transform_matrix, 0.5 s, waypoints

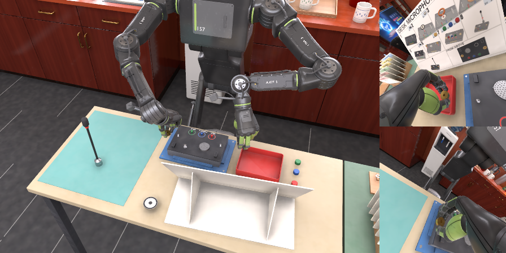R 460 -71 891, -1 -1 -100, -99 11 0, 16, tips 15 30 124, 24 61 125, 6 62 125, -10 42 56, -22 42 51. L 432 213 889, 0 0 -100, -86 -51 0, 17, tips 15 -30 124, 24 -61 125, 7 -63 125, -10 -43 56, -22 -41 51. Base. Camera 1281 319 1789, -68 -24 -69, -32 95 -2
right matrix: -0.107 -0.994 -0.005 0.460 -0.994 0.107 -0.010 -0.071 0.010 0.004 -1.000 0.891; gripper: 0.016; thumb: 0.015 0.030 0.124; index: 0.024 0.061 0.125; middle: 0.006 0.062 0.125; ring: -0.010 0.042 0.056; little: -0.022 0.042 0.051
left matrix: 0.509 -0.861 0.000 0.432 -0.861 -0.509 0.004 0.213 -0.003 -0.002 -1.000 0.889; gripper: 0.017; thumb: 0.015 -0.030 0.124; index: 0.024 -0.061 0.125; middle: 0.007 -0.063 0.125; ring: -0.010 -0.043 0.056; little: -0.022 -0.041 0.051
base: 0.000 0.000 0.000

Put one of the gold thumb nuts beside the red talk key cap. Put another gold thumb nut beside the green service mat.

right matrix: -0.877 -0.480 -0.006 0.514 -0.480 0.878 -0.003 -0.126 0.007 0.000 -1.000 0.885; gripper: 0.002; thumb: 0.015 0.040 0.121; index: 0.023 0.058 0.123; middle: 0.006 0.056 0.123; ring: -0.011 0.042 0.056
left matrix: 0.374 -0.928 -0.004 0.437 -0.928 -0.374 0.003 0.361 -0.004 0.003 -1.000 0.889; gripper: 0.002; thumb: 0.016 -0.042 0.121; index: 0.023 -0.055 0.124; middle: 0.006 -0.057 0.123; little: -0.021 -0.042 0.052
